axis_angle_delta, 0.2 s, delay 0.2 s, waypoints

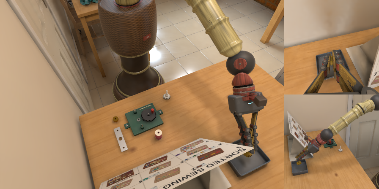R 1031 -217 99, 64 -36 -68, -49 -87 0, 5. Camera 1016 -604 714, -52 32 -79, 62 78 -9

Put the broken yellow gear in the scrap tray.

position: 0.0 0.0 -2.8; rotation: 0.17 0.22 -0.96 0.5; gripper: 0.1
